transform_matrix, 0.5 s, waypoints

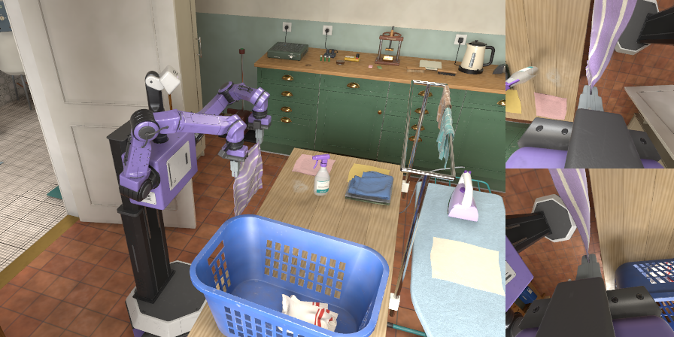R 405 -29 1107, 0 0 -100, 100 -1 0, 2. L 406 271 1107, 0 0 -100, -100 0 0, 2. Base. Camera 962 -1373 2032, -29 80 -53, 94 33 -1
right matrix: 0.006 1.000 -0.001 0.405 1.000 -0.006 -0.004 -0.029 -0.004 -0.001 -1.000 1.107; gripper: 0.002
left matrix: -0.002 -1.000 -0.001 0.406 -1.000 0.002 -0.003 0.271 0.003 0.001 -1.000 1.107; gripper: 0.002
base: 0.000 0.000 0.000

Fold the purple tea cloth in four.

right matrix: -0.003 0.996 -0.088 0.425 0.999 -0.002 -0.050 -0.034 -0.050 -0.088 -0.995 1.074; gripper: 0.000
left matrix: -0.011 -0.996 -0.084 0.426 -0.998 0.006 0.055 0.276 -0.055 0.084 -0.995 1.074; gripper: 0.000
